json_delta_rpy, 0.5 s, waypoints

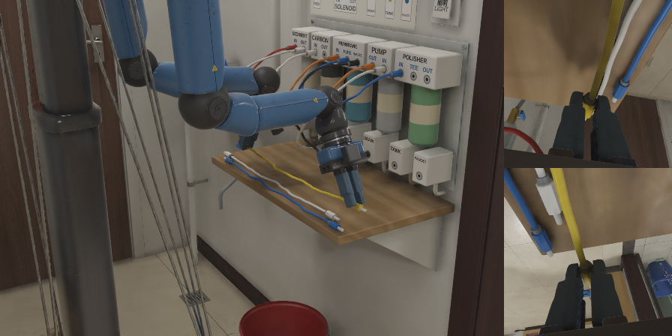R 407 -282 61, 1 -50 -87, 100 1 1, 13. L 410 200 61, 1 50 -87, -100 1 0, 13. Base. Camera -398 -1253 590, 46 82 -34, 87 -50 -2

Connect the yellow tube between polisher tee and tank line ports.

{"right": {"position": {"x": -25.7, "y": -10.6, "z": 15.5}, "rotation": {"roll": 2.2, "pitch": -2.6, "yaw": 6.7}, "grip": 0.00}, "left": {"position": {"x": -56.6, "y": -25.6, "z": 32.1}, "rotation": {"roll": -1.5, "pitch": -0.5, "yaw": -7.7}, "grip": 0.00}, "base": {"forward": 0.1, "left": -0.1, "turn_left": 0.0}}
